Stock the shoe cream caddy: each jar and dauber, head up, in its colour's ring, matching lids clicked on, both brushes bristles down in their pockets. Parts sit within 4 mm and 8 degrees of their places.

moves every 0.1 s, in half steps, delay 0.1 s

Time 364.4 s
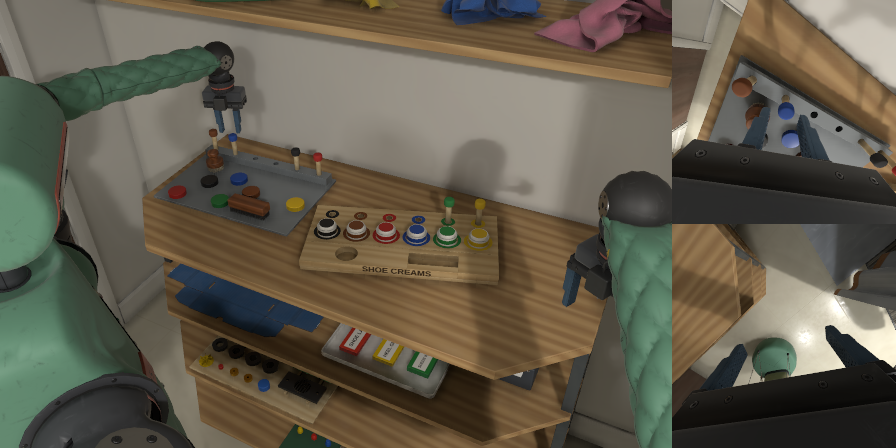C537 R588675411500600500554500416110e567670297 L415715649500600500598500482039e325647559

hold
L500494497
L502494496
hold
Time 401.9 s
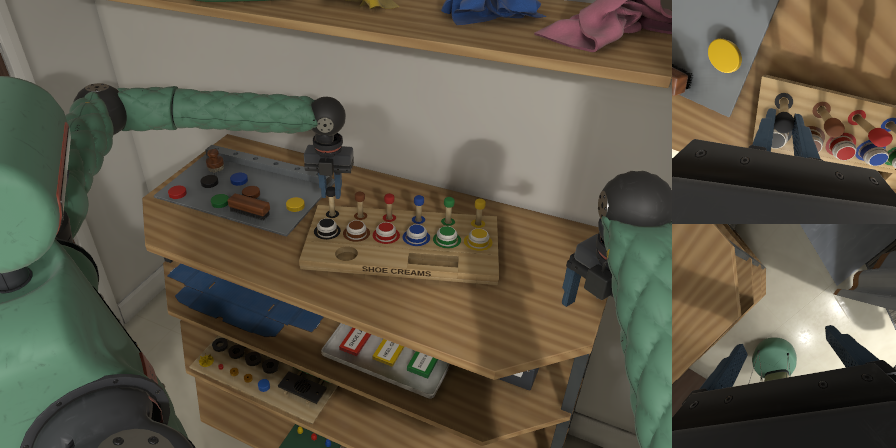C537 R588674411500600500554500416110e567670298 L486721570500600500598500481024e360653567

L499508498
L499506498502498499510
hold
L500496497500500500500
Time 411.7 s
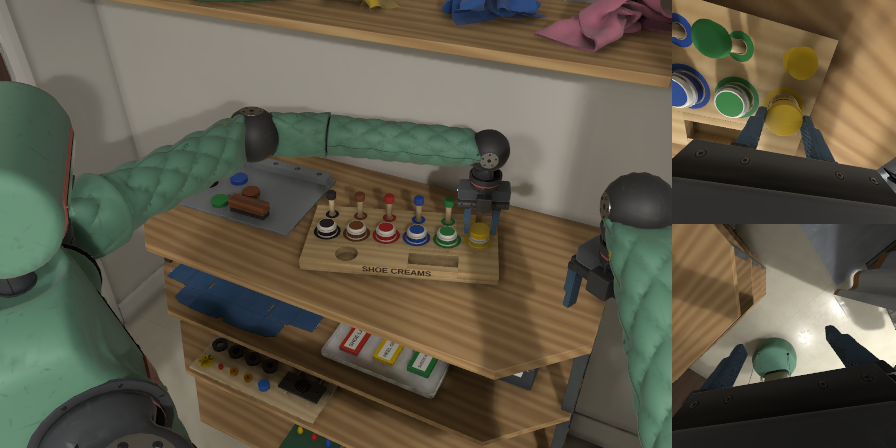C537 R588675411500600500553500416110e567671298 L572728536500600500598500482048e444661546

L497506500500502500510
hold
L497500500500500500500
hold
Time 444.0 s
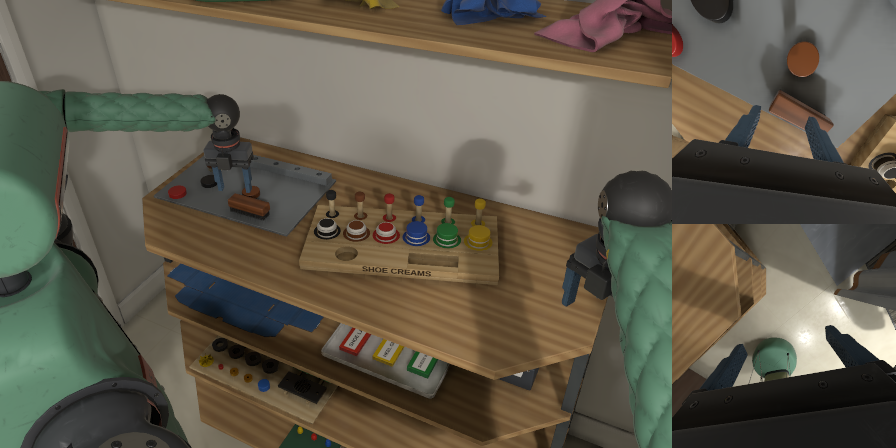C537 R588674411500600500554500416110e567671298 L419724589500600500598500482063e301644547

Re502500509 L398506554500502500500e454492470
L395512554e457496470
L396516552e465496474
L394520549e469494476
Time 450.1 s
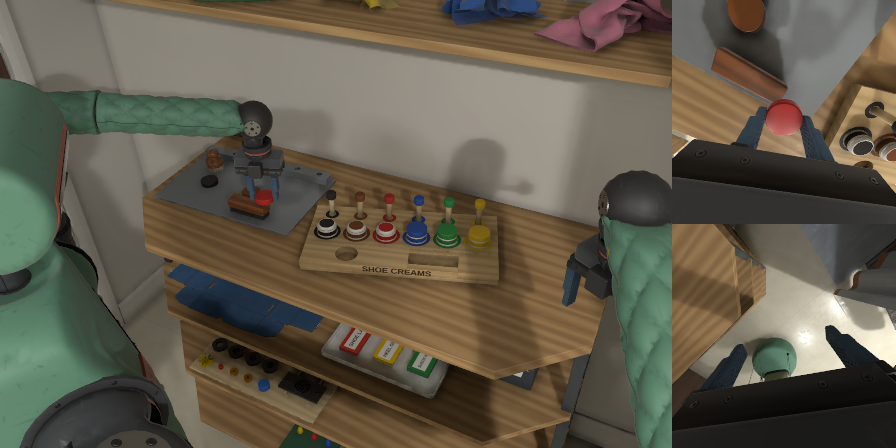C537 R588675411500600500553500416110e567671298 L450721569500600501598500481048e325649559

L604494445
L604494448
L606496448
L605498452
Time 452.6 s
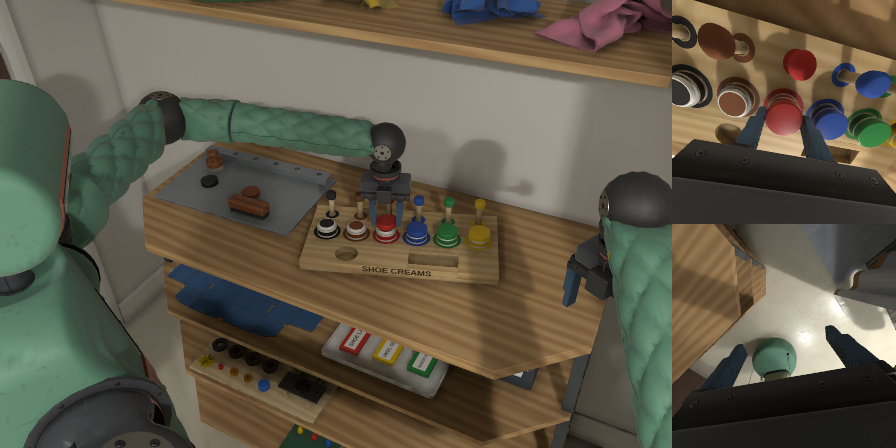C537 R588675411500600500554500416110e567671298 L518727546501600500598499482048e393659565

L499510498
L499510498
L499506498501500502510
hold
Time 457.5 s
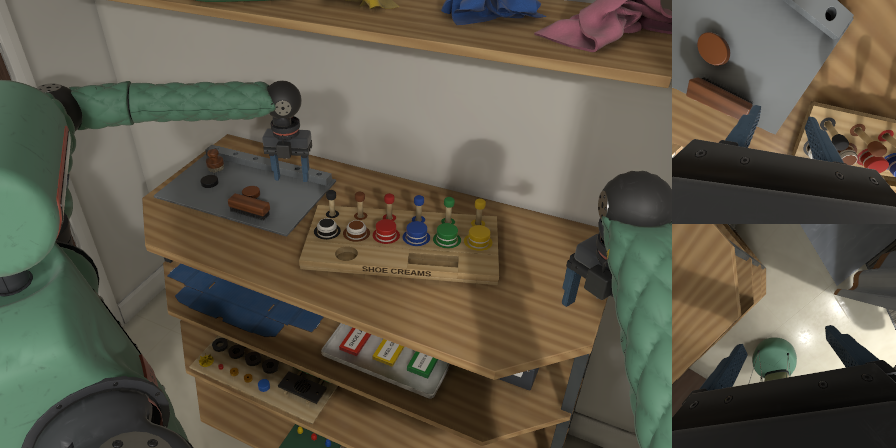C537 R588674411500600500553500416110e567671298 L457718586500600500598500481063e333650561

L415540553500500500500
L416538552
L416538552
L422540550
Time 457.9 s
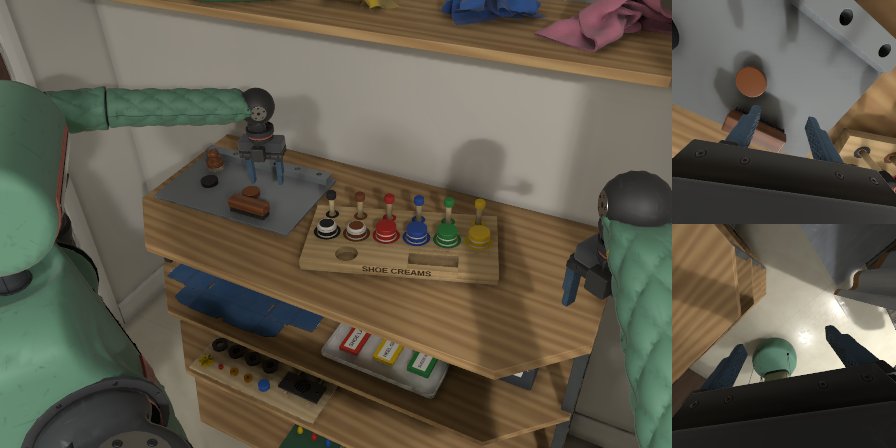C537 R588674411500600500553500416110e567671298 L440727598500600500598500481063e321650557

L440538536500500500500
L460530523
L480518510
hold
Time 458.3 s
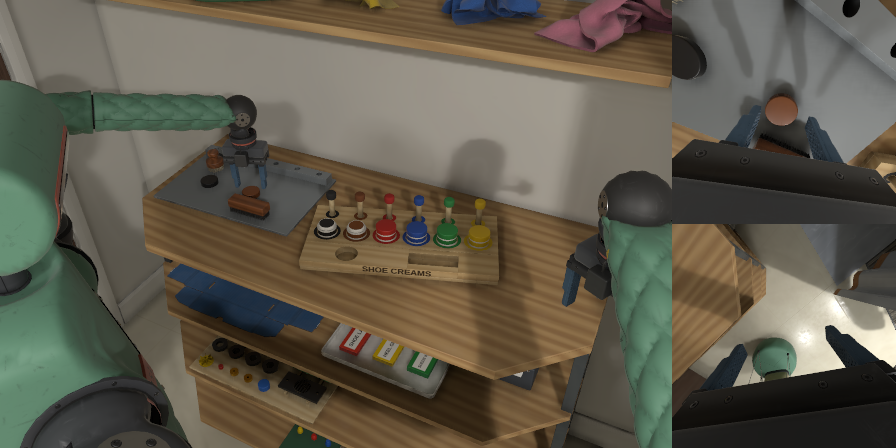C537 R588674411500600500553500416110e567671298 L431734604500600500598500481063e317649555

hold
hold
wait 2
L499494496
hold
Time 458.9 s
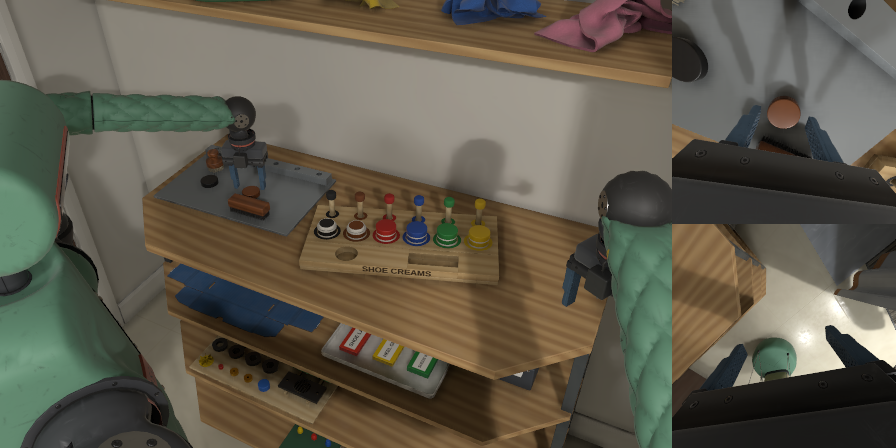C537 R588674411500600500554500416110e567671298 L431734604500600500598500481063e317649555

hold
hold
L499502498
L499510496
L499518496
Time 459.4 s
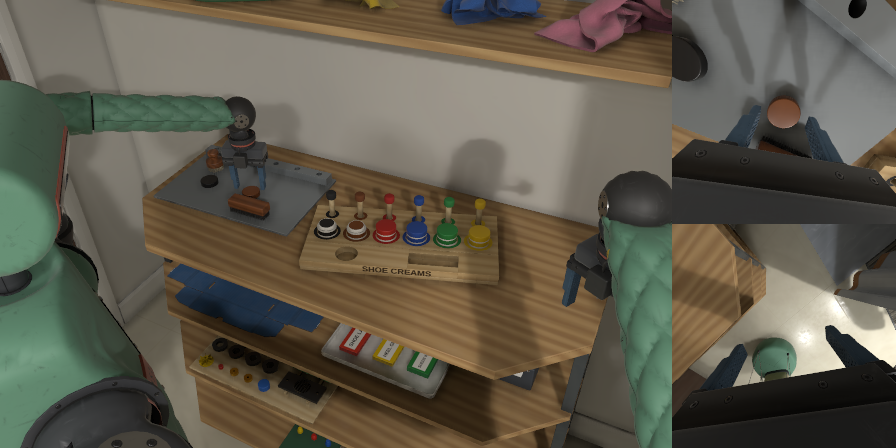C537 R588674411500600500553500416110e567671298 L431735604500600500598500481063e317650555

L500520497
L499516498
L499508498
L499502498
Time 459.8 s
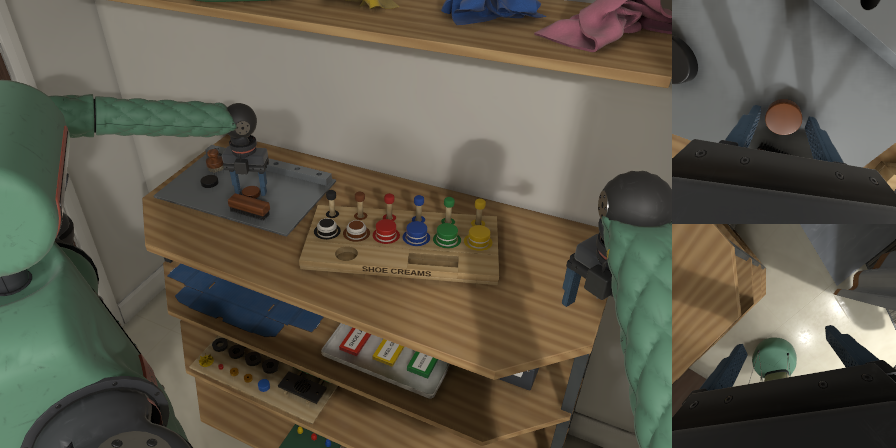C537 R588675411500600500554500416110e567671298 L431739604500600500598500481063e318650556

L500498497
hold
L500496497500500500479
hold
L499496498
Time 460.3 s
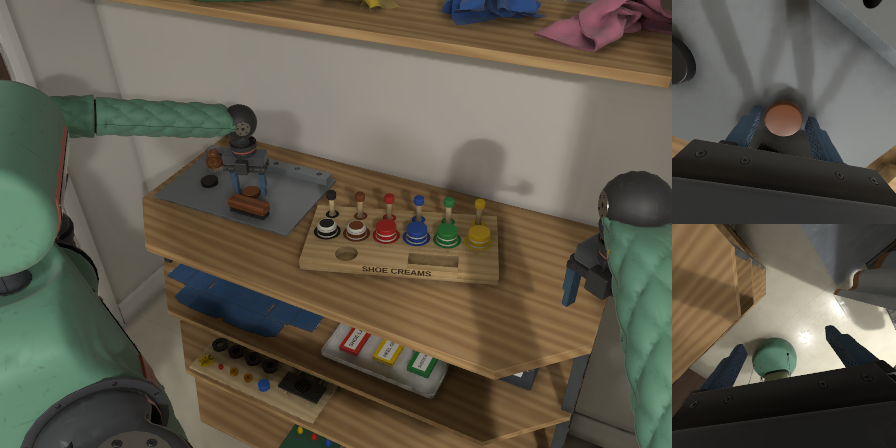C537 R588674411500600500553500416110e567671298 L431739604500600500598500481063e318650556

hold
hold
hold
L500496497500500500493
L500496497500500500504
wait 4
L499488498
L501476494
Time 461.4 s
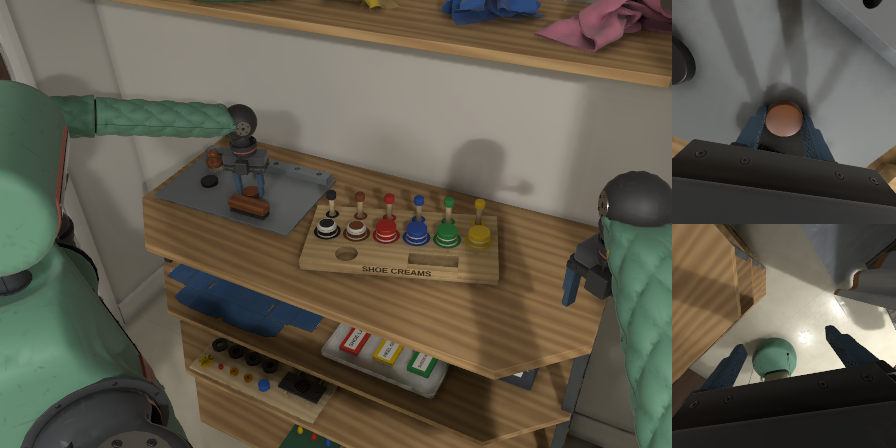C537 R588674411500600500553500416110e567671298 L431739604500600500598500481048e318650556

L508454481
L522436463
L539432442
L554442426e532498516
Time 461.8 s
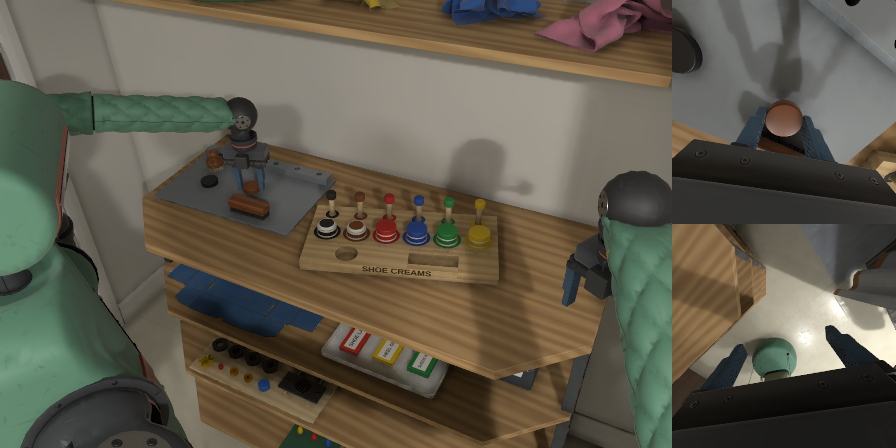C537 R588674411500600500553500416110e567671298 L434730599500600500598500481048e317649556

L567460413e546500520
L574476413
L580484413500500500500
L582488419
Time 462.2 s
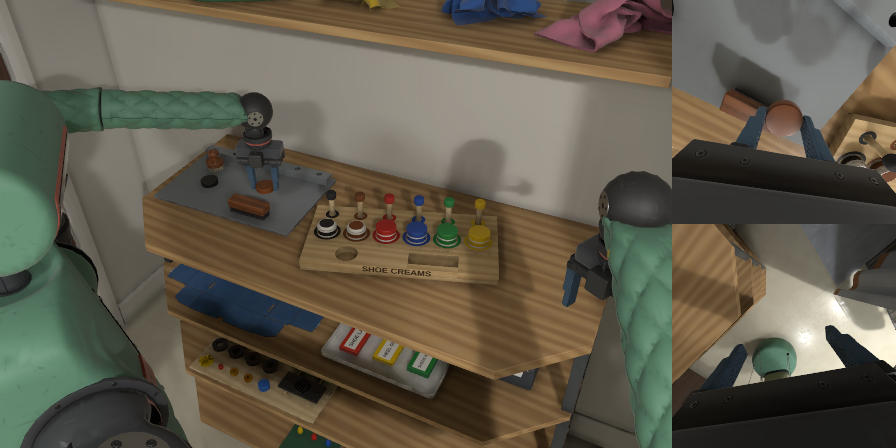C537 R588675411500600500553500415110e567671298 L448723582500600500598500481048e326650559

L586488421
L591490425e595510528
L593492428
L595494434
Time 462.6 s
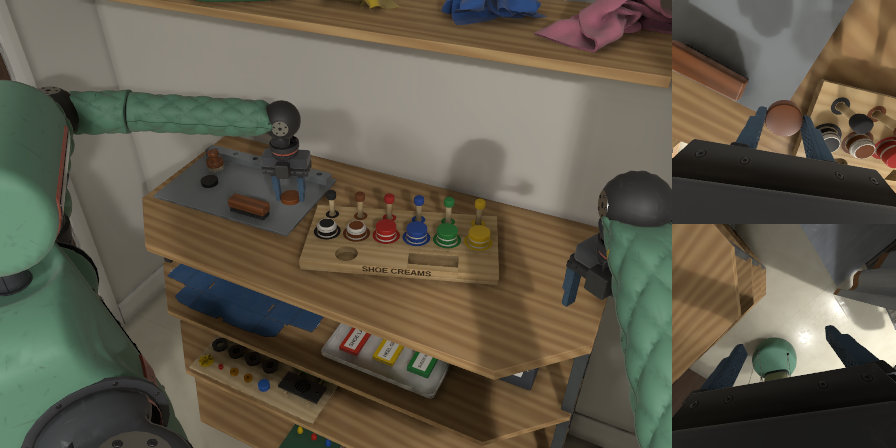C537 R588675411500600500554500416110e567671298 L466722567500600500598500481048e342651564

L599498439
L603498443
L603500451
L601504455e616514506
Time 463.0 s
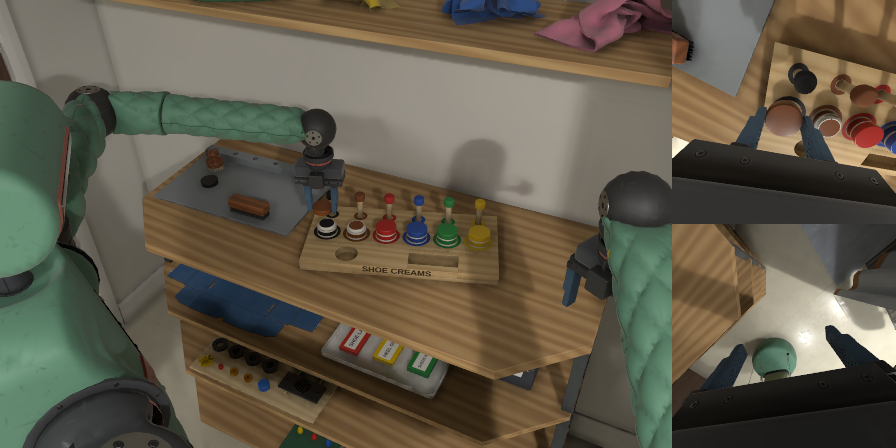C537 R588675411500600500554500416110e567671298 L486722555500600500598500481048e363655567

L574516468502498499500
L545524480
L520520490
hold
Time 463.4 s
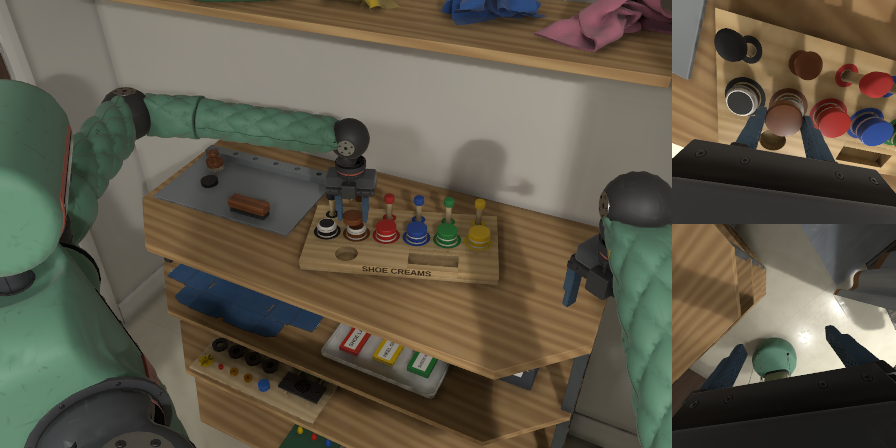C537 R588675411500600500554500416110e567671298 L500726549500600500598500482048e375657567

hold
hold
hold
hold
hold
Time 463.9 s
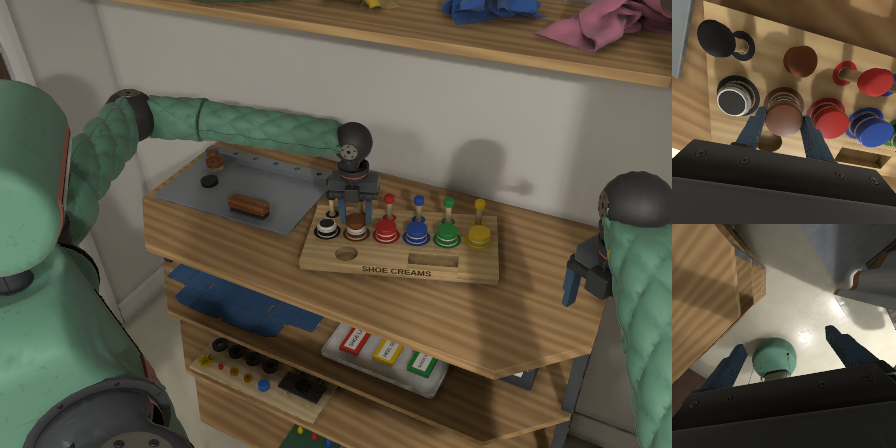C537 R588675411500600500553500415110e567671298 L501726549500600500598500482048e375657567

L497498500
hold
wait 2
L500500497
L500504497
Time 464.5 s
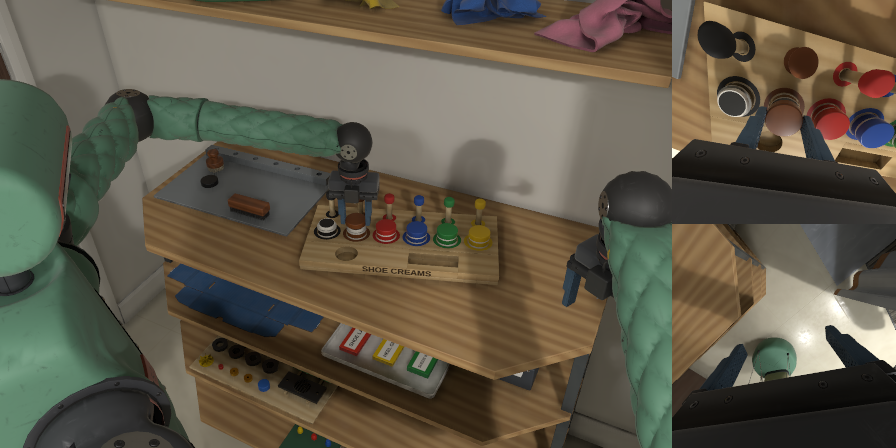C537 R588675411500600500553500416110e567671298 L501727549500600500598500482048e375657567

L500508497
L499510498
L499508498
L499504498500500500510
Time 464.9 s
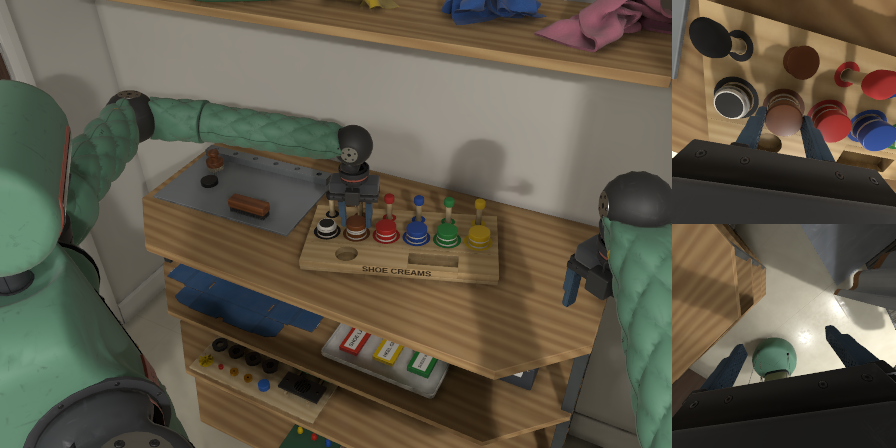C537 R588675411500600500553500416110e567671298 L501729549500600500598500482048e375658567

hold
hold
hold
hold
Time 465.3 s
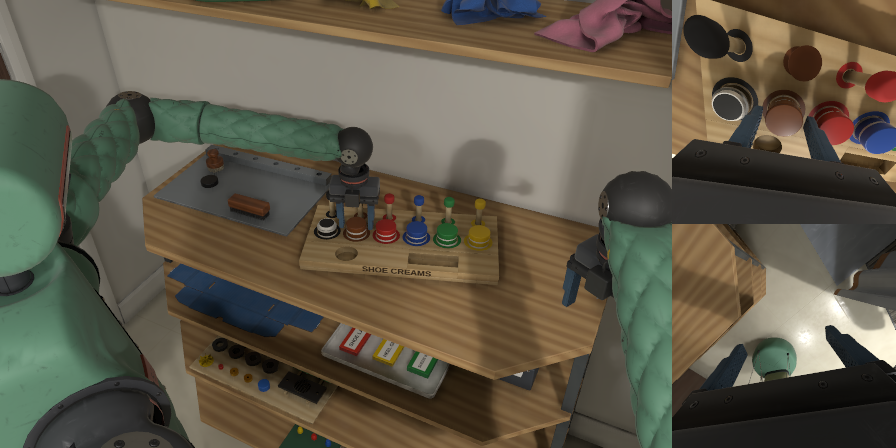C537 R588675411500600500554500416110e567671298 L501730549500600500598500482058e376658567

L499484498
L498470497
L499472498
L500484497
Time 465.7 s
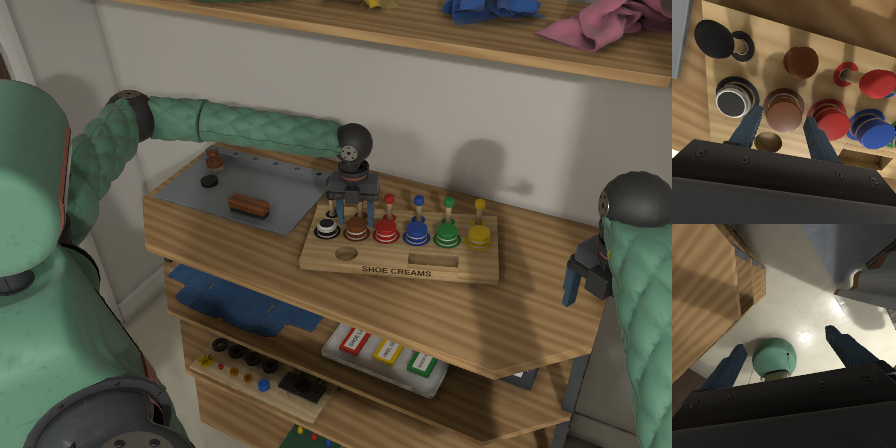C537 R588675411500600500554500416110e567671298 L501726549500600500598500482058e375657567

hold
hold
L499498498500500500462
hold
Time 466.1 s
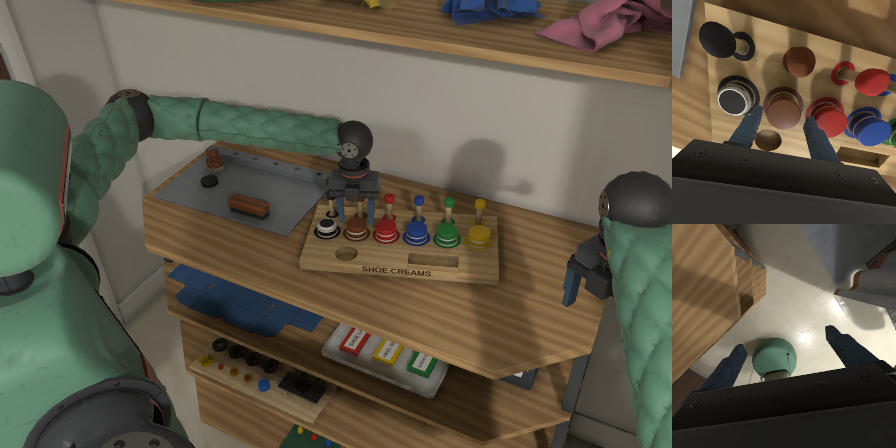C537 R588675411500600500553500416110e567671298 L501726549500600500598500482055e375657567

hold
hold
hold
L499504498
L499510498
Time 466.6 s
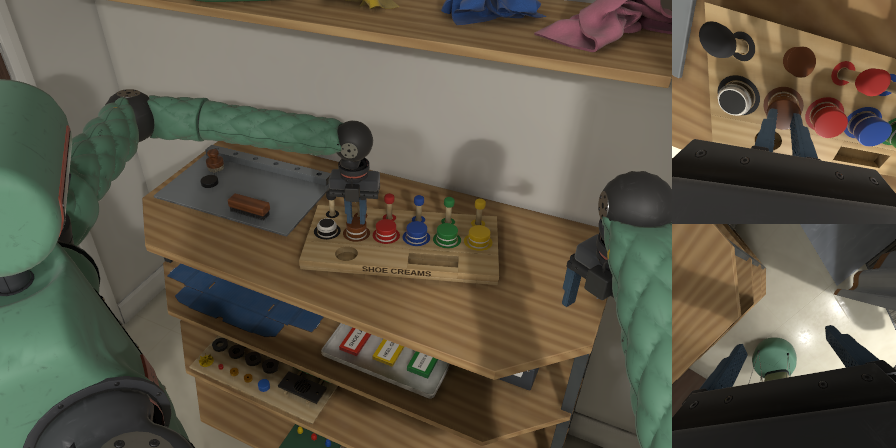C537 R588675411500600500554500416110e567671298 L501726549500600500598500482020e375657567

L499516498
L499522498
L499528498
L499534498
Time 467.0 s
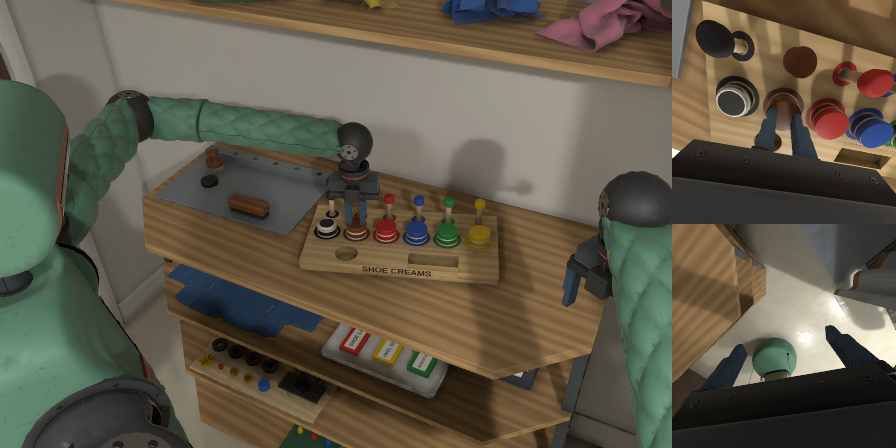C537 R588674411500600500553500416110e567671298 L501727549501600500598500482020e376658567

hold
hold
L499516498
L499502498e510500500
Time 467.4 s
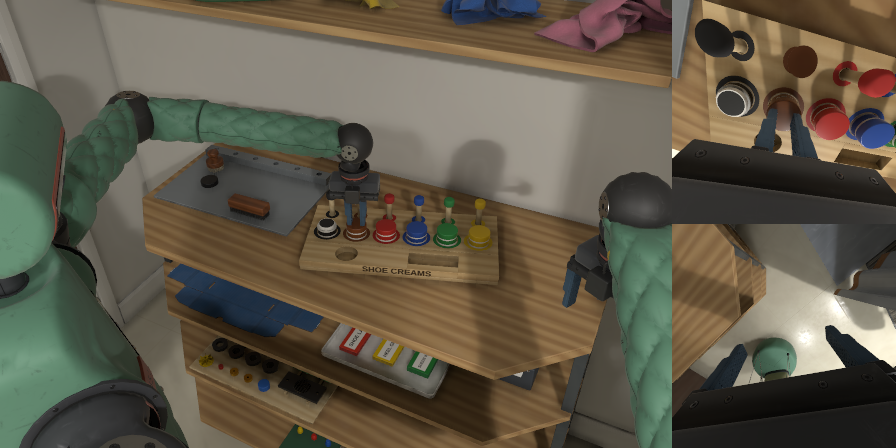C537 R588675411500600500554500416110e567671298 L501727549500600500598500482020e376658567

L499494498e506496501
L494488499
L471476505
L444464513502500499540
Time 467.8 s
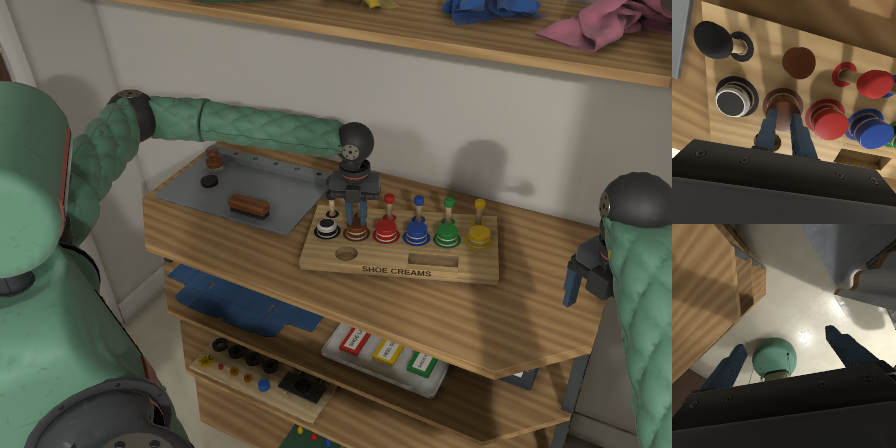C537 R588675411500600500553500416110e567671298 L501726550500600500598500482020e374657567

L417470526500500500540
L404484536500500500540
L399496545500500500522
L401498551e416486489
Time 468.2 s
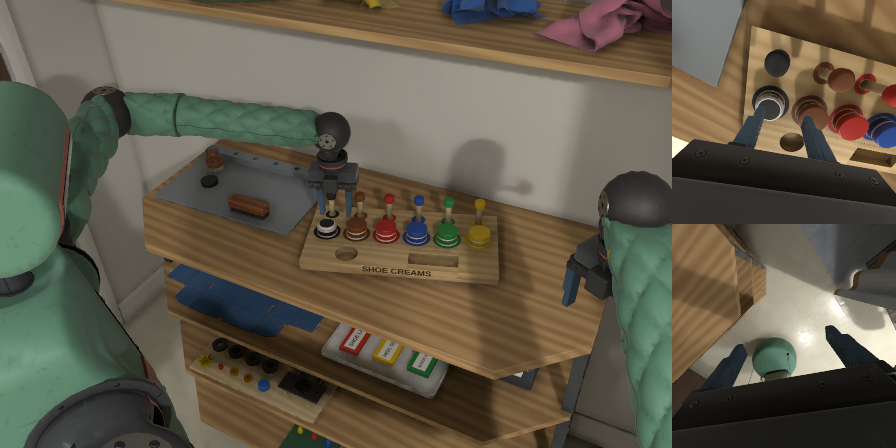C537 R588674411500600500554500416110e567671298 L484722556500600500598500482063e355654566

L403498555
L407496557
L407496559
L409498563
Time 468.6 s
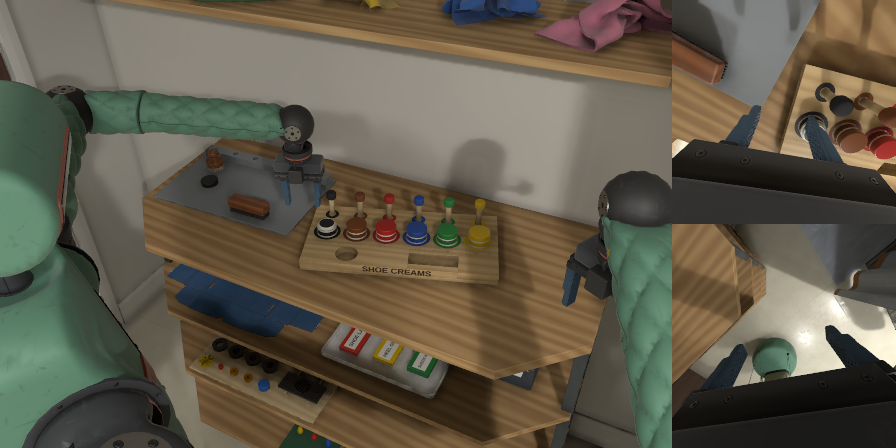C537 R588674411500600500553500415110e567671298 L464722567500600500598500481063e336651562

L410500567
L411502568
L414502569
L419502568
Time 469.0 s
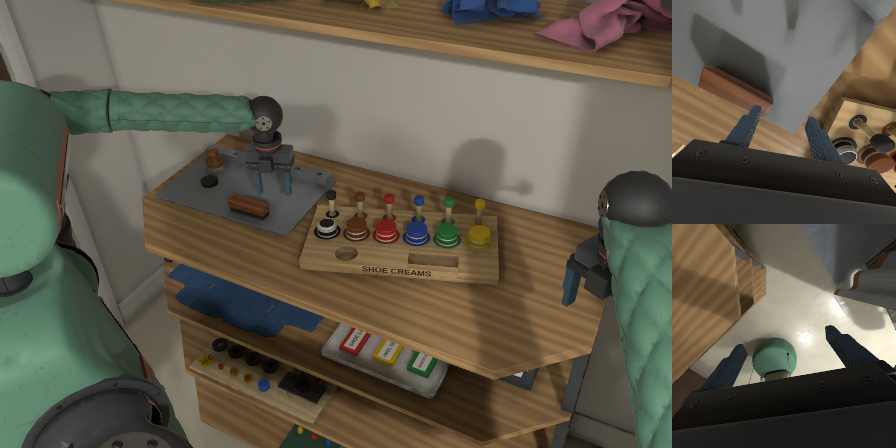C537 R588674411500600500553500416110e567671298 L446722582500600500598500482063e321649557

L417504572
L417506572501502502500
L417510572
L418512571
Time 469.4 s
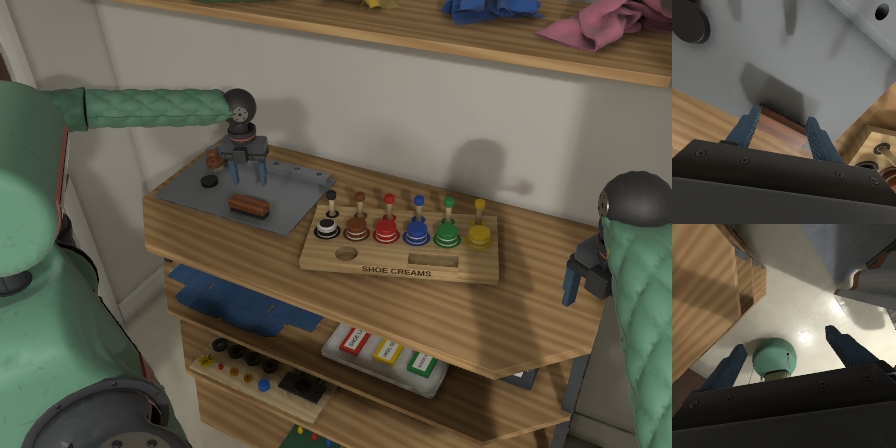C537 R588674411500600500553500416110e567671298 L429724597500600500598500481063e311647553

L417514569
L416516568
L418518564
L418518561
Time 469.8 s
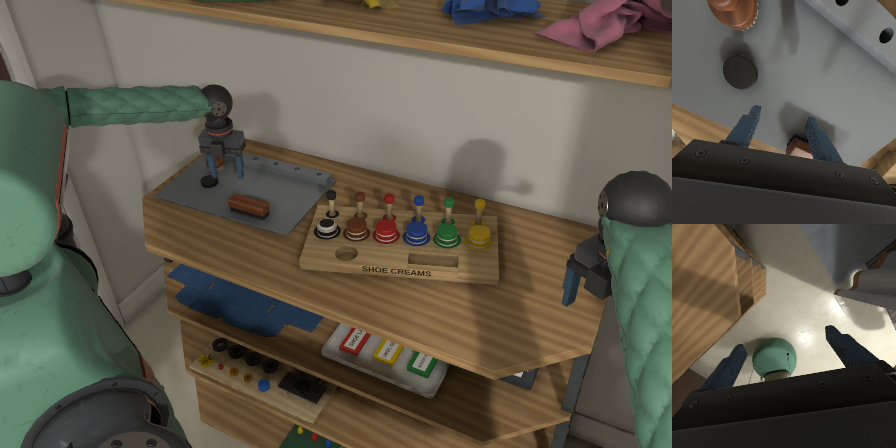C537 R588674411500600500554500416110e567671298 L412728612500600500598500481063e304645549

L437520546
L454520533
L478512514
L491502502
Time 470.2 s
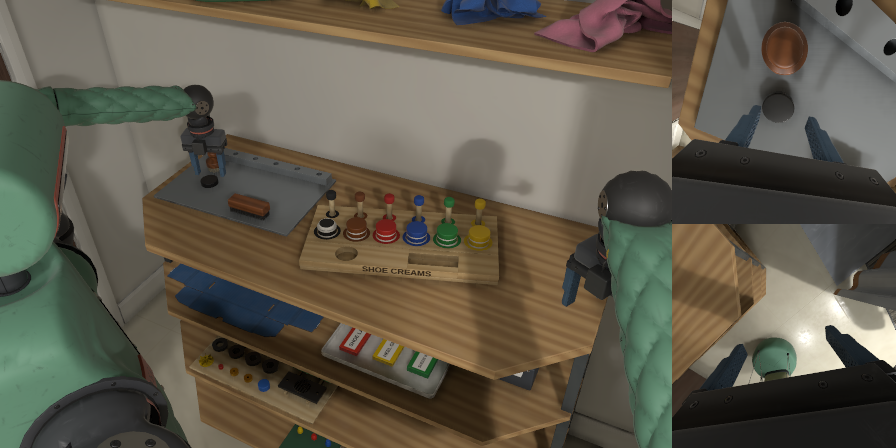C537 R588674411500600500553500416110e567671298 L401733621500600500598500481063e302644547

hold
hold
hold
hold
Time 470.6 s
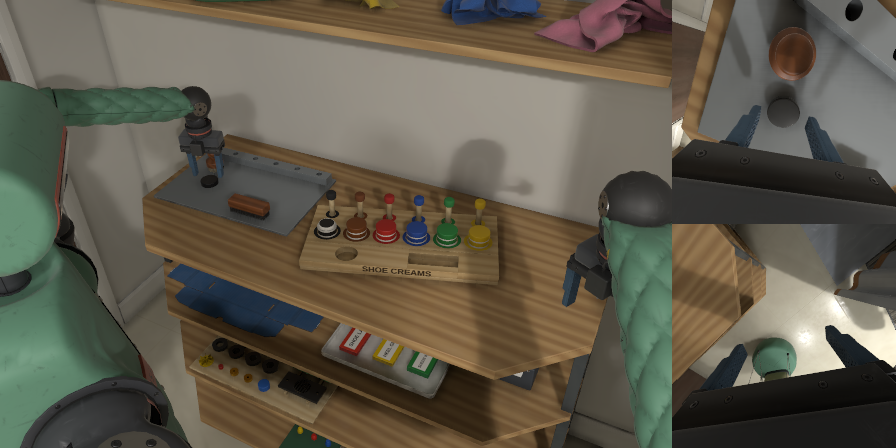C537 R588674411500600500554500416110e567671298 L400733621500600500598500481063e302644547

hold
L500494497
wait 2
L500496497
hold
L499500496
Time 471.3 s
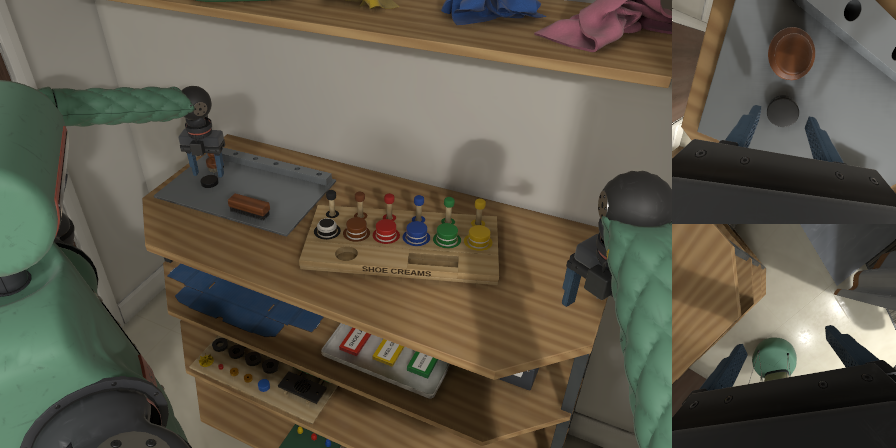C537 R588674411500600500553500416110e567671298 L401733621500600500598500481063e302644547

L496508495
L496516495
L498522497
L500520497
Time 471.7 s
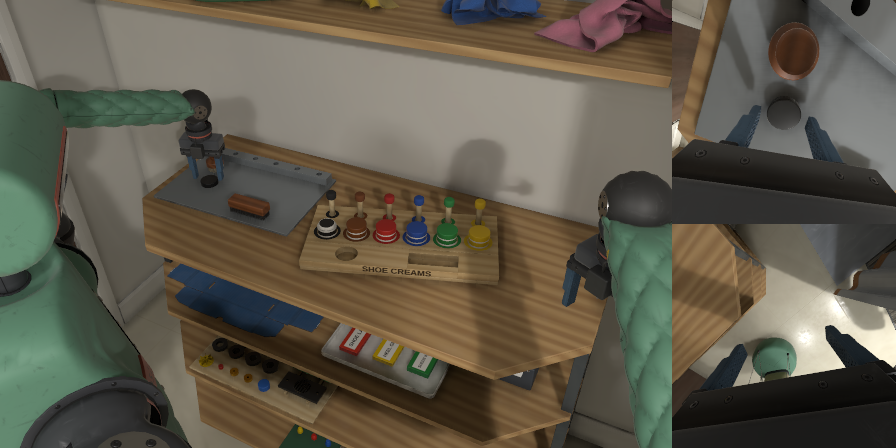C537 R588674411500600500553500416110e567671298 L400736620500600500598500481063e302645548

L500516497
L499506498
L498500497
hold
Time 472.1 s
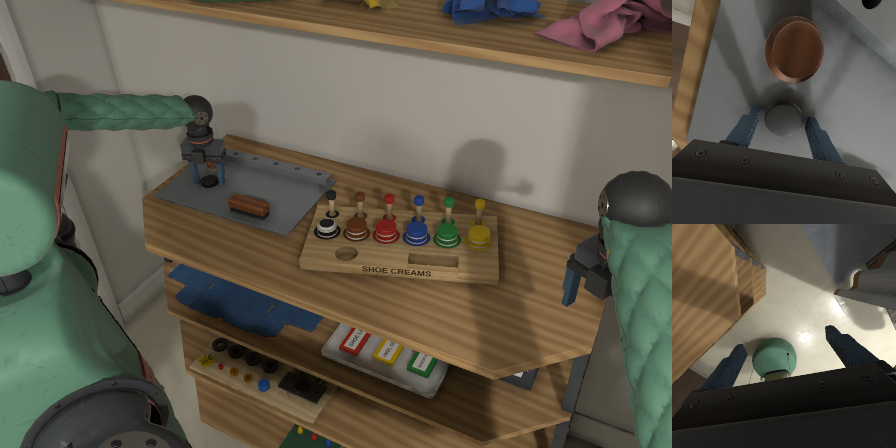C537 R588675411500600500554500416110e567671298 L400739620500600500598501481063e303645548

L500496497500500500479
hold
hold
hold
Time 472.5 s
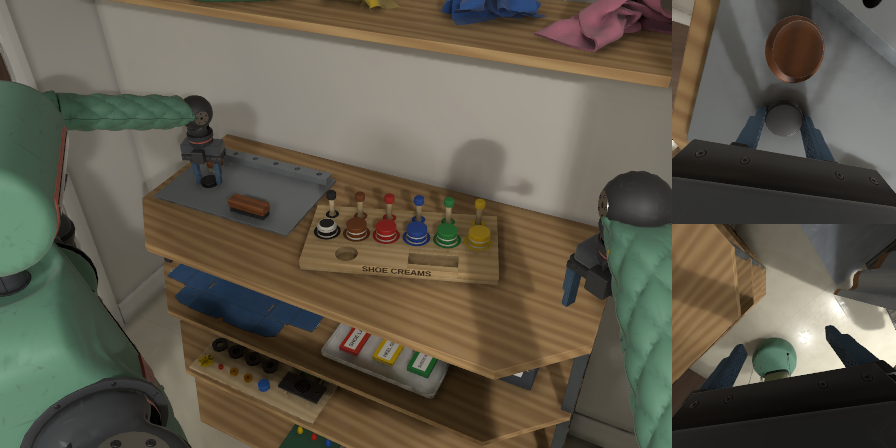C537 R588675411500600500553500416110e567671298 L400739620500600500598500481048e303645548

hold
L499496498500500500493
L499496498500500500504
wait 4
L500488497
L502478493
L520460480
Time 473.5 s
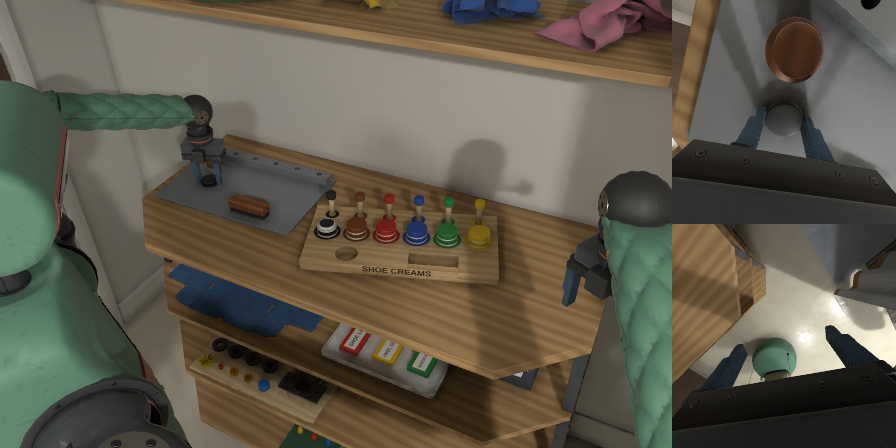C537 R588675411500600500553500416110e567671298 L400738620500600500598500481048e302645548

L540448464
L566446444
L580454433
L588460427
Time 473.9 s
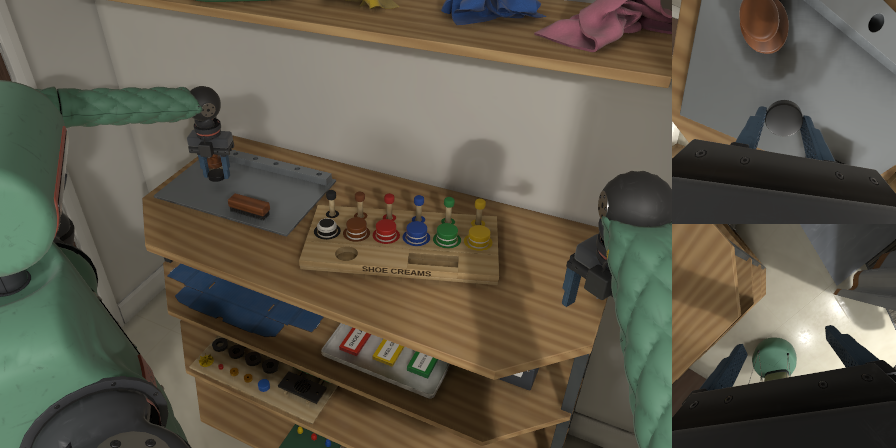C537 R588674411500600500553500415110e567671298 L412728610499600500598501481048e304645549

L589464429
L588470427
Re503500510 L593478423e559512530
L590486423e564510531
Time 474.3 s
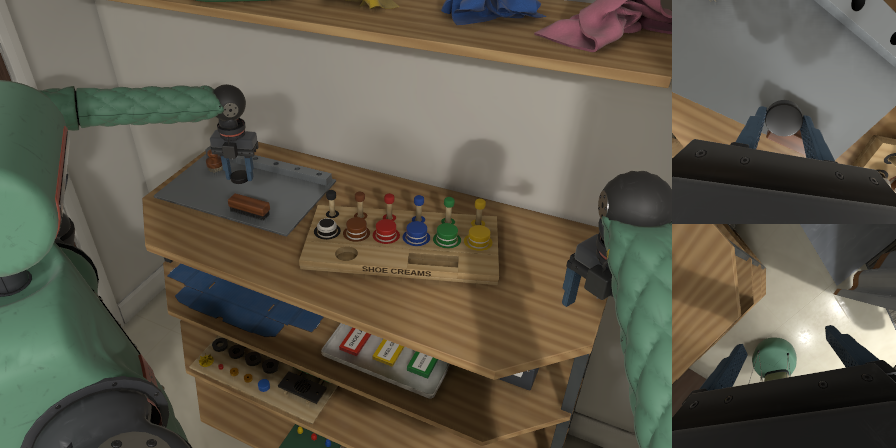C537 R588675411500600500554500416110e567671298 L430723596499600500598501481048e312647553

L599486419499498498500e575508535
L601488415
L593492423
L593494423
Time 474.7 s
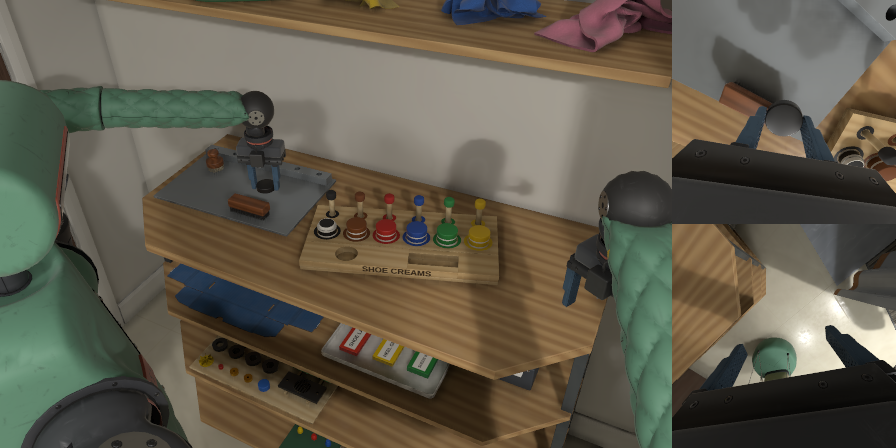C537 R588675411500600500553500416110e567671298 L449721580500600500598500482048e325649559

L593496423
L590498423
L593498421
L591500422e603516522
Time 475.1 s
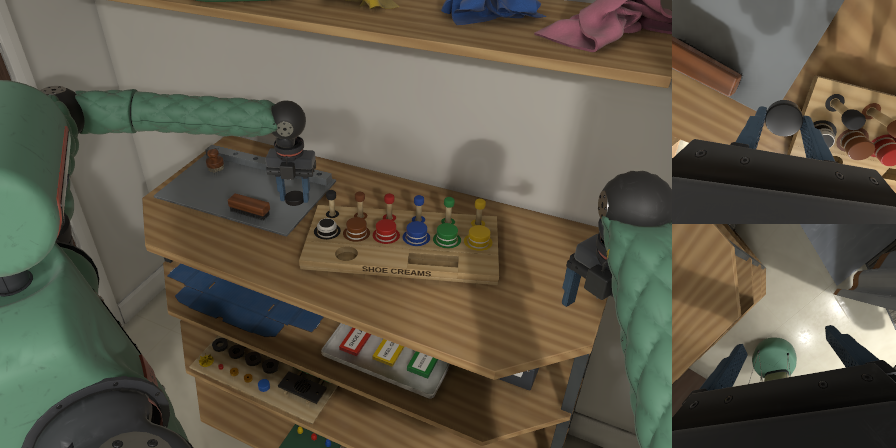C537 R588675411500600500554500416110e567671298 L468722565500600500598500482048e342652564

L588504427e600510519
L566514444e583514512
L540524464
L517520482500500497500
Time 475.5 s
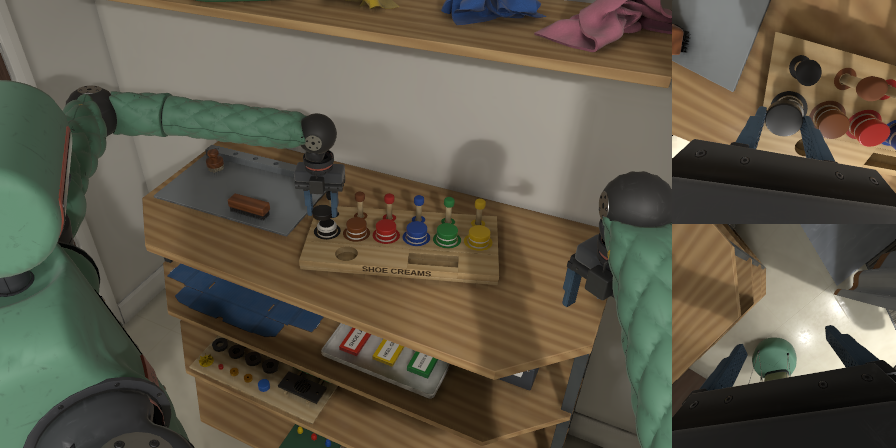C537 R588675411500600500554500416110e567670298 L482725554499600500598500482048e357655566

hold
hold
hold
L500502497
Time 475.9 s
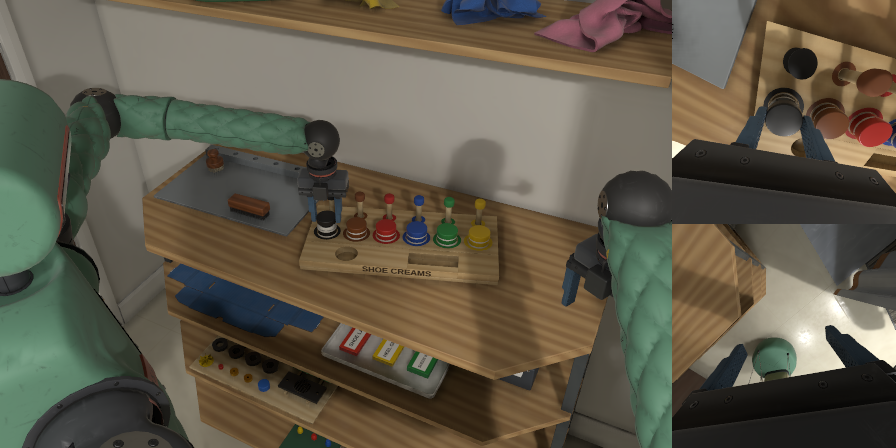C537 R588674411500600500553500415110e567670298 L483726553501600500598499482048e357655566

L500506497
L500510497
L499510498
L498508497
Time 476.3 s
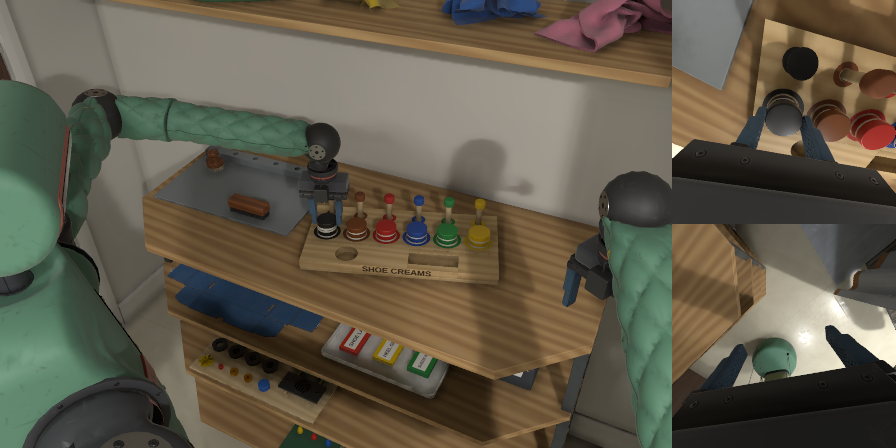C537 R588675411500600500553500416110e567670298 L483728553500600500598500482048e358656566

L499506498500500500510
hold
L500498497
hold
